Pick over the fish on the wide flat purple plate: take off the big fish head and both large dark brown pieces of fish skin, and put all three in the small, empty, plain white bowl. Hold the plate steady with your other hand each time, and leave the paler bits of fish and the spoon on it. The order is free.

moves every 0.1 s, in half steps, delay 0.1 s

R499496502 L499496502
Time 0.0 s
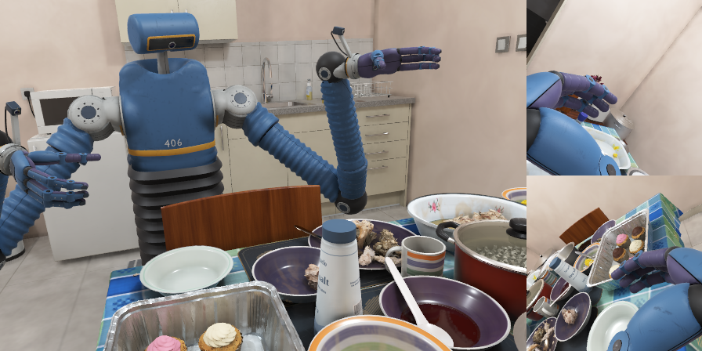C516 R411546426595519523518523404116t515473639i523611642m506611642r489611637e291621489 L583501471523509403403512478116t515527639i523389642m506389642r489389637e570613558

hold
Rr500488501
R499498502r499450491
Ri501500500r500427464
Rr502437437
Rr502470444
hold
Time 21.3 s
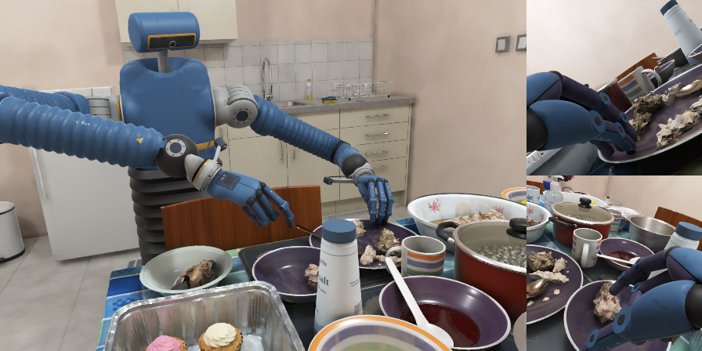C516 R504578429548583529572482433046t515499643i515586642m507534581r491532570e342506433 L567600474497572431480567571000t516460643i524452643m507453643r490451638e577592648

R602494531504488508500t500503500i500496500
R601494530502488507500t500504500
R601498530502488507500t499500500
R601502530505486506500t500504501i500495499m500500498r500500498e602562503
R601506530505486506500t499502500i499499500m500499500r500500501
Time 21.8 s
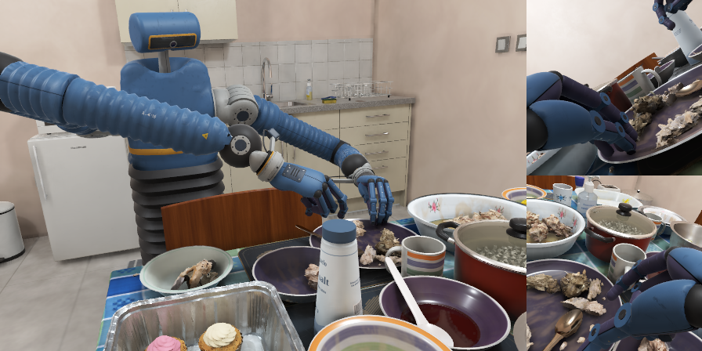C516 R532578437537585538581490443039t516503643i515579642m506535580r491532570e374502435 L567600474497572431480567571000t516460643i524452643m507453643r490451638e577592648

R601512530505488506500t500505501i500497500m500500499r500500499
R596522529504488505500t500501500i500502501m500500501r500500501e613574521
R588526527504488505500i500501500e606578526
R568524523502492504500i500502500e583584524 L499498502
R546518515500494503500t499500500e558578520
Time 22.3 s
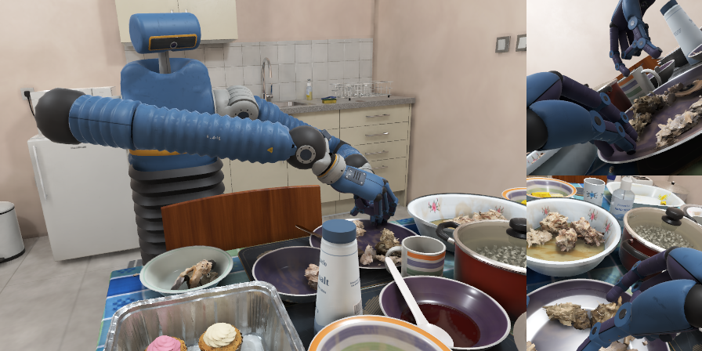C516 R558583445526585546588499453037t516505644i515577643m506535580r491532570e401521439 L567600474497572431480567571000t516460643i524452643m507453643r490451638e578593648

R522510507m500499500e535550514 Lt499500500
R505500504500500500500
hold
L499500502t499498500i499505498m499503499
L499500502
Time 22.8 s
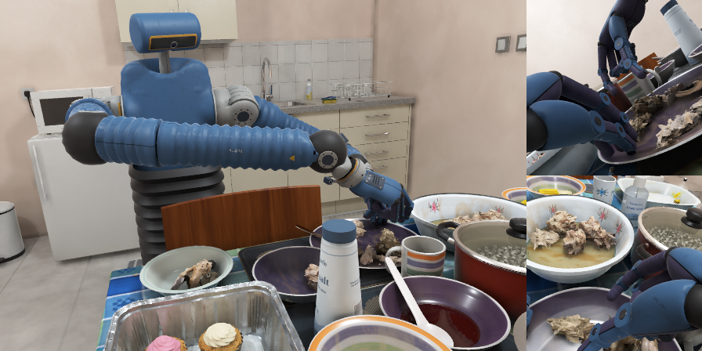C516 R565586447523585547590501456037t515504644i515578642m506535580r491532570e408531441 L567600474497572431480567571000t516460643i524452643m507453643r490451638e578592648

L499502502
hold
R497496500 L499500502
hold
hold
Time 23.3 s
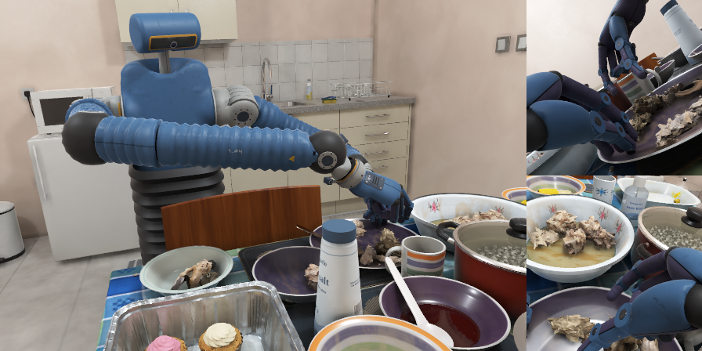C516 R565586447523585547590500456037t515504644i515578642m506535580r491532570e408531441 L567600474497572431480567571000t516459643i524452643m506453643r490451638e578592648

hold
R504510511492500504500e521510509
R510524523484500508500e527512514
R516534535477502510500e537510518
R516534532476502512500e537508521
